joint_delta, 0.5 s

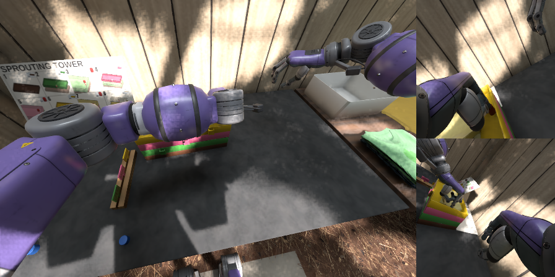R joints 103 68 -70 67 133 -60 -71, 596 -380 207, 29 23 -93, 53 77 36, 20, tips 15 29 124, 20 64 125, 4 64 125, -12 65 121. L joints 104 2 -90 91 19 -84 93, 569 -148 135, 33 -10 -94, -94 1 -34, 0, tips 21 -44 80, 17 -46 124, 6 -44 74, -10 -41 67. Torso joints 405. Base. Camera 170 -16 479, 61 -13 -78, -21 -98 0

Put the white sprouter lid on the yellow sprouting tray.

R501500500502499501502501t500500500i500500500m500500500r500500500 L544529534547565475456500t500500500i500498501m500500500r500500500 B500500500
